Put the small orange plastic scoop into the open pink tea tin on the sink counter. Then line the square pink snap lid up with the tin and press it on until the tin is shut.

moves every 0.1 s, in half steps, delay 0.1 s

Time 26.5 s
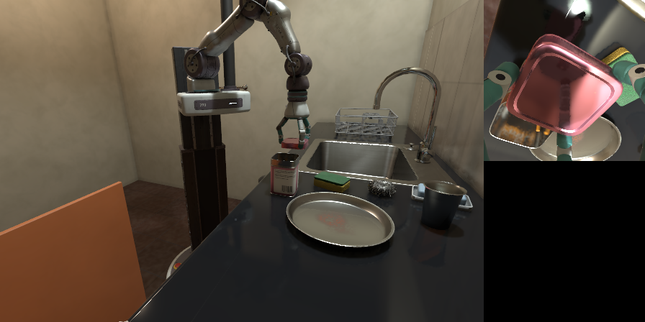C518 R540543435500600500590500457083t500453623i542524623m458524623e512441457

R466502419500502500500
R472504433
R478504450
R484502466
R490502481
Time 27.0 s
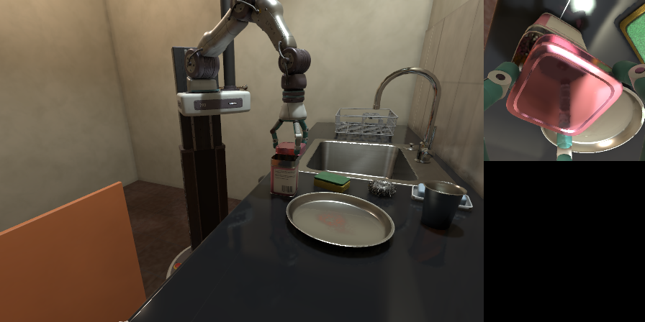C518 R533544417500600500590500457083t500453623i542524623m458524623e506444447

hold
hold
hold
R484500516491498493500
R469500530484496486500
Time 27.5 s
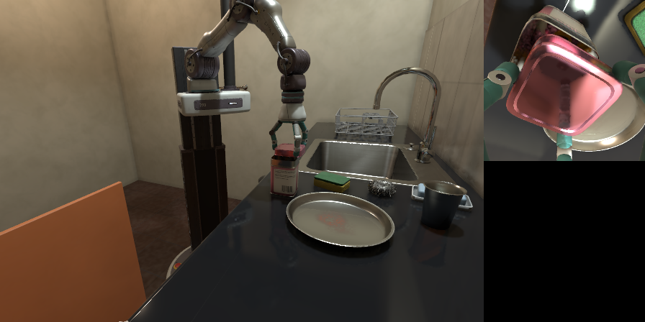C518 R532544416500600499590499457083t500453623i542524623m458524623e505445445

R473502525484496486500
R487506512487498489500
R496510502493500493500
R498510500
R498506496
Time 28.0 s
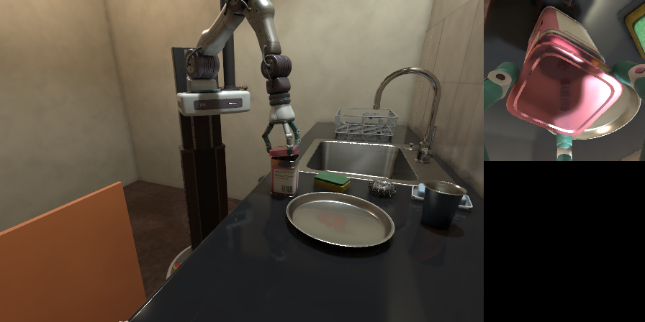C518 R529546419510599488590486459083t500453623i542524623m458524623e503439448

R499502494
R499500492
R501500492
R499504494507500505500
R500508496513500511500
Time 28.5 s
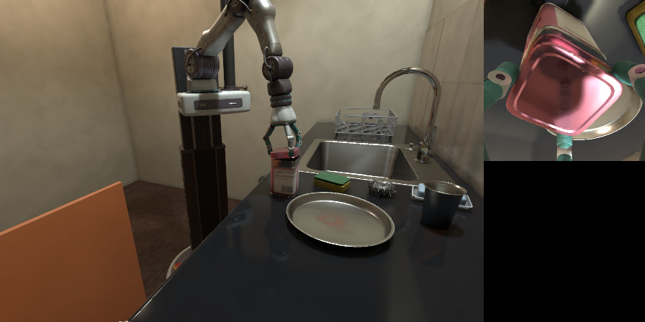C518 R529547418510599489590487459083t500453623i542524623m458524623e503441447

R500514496516500514500
R500516498516500512500
R500510500509500507500
R498502500
Ri463480490m536480490
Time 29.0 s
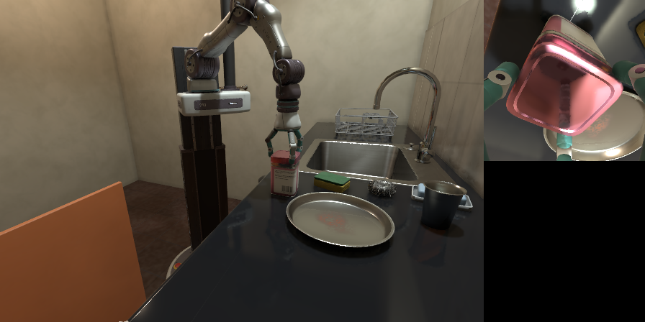C518 R530550417500600500591500459083t500453623i542524623m458524623e506447444

R496498500500500500500
hold
Ri463480490m536480490
Ri463480490m537480490
R498504502i463480490m537480490
